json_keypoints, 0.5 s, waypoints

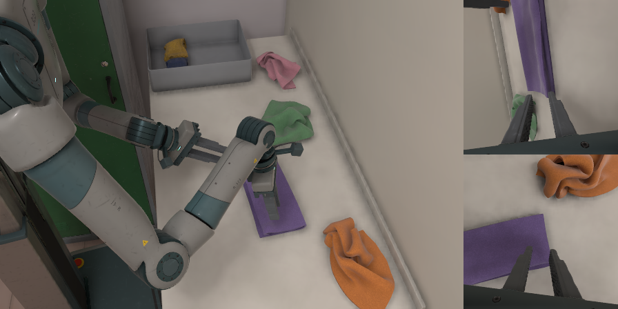R 559 -229 80, 17 -14 -97, -42 -91 6, 33. L 487 -1 76, 82 -5 -57, -57 4 -82, 30. Base. Camera 258 -855 1029, 20 65 -73, 95 -30 -1
{"right": {"points": [537.8, -212.0, 197.0, 569.8, -205.2, 78.6, 547.6, -252.8, 81.6]}, "left": {"points": [389.2, 6.0, 144.6, 473.0, 0.4, 55.4, 501.4, -1.4, 95.9]}, "base": [0.0, 0.0, 0.000]}

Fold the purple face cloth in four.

{"right": {"points": [567.4, -235.0, 162.4, 574.1, -205.0, 43.5, 571.4, -257.5, 41.7]}, "left": {"points": [389.1, 5.7, 144.4, 473.0, 0.1, 55.3, 501.4, -1.6, 96.0]}, "base": [0.0, -0.1, 0.000]}
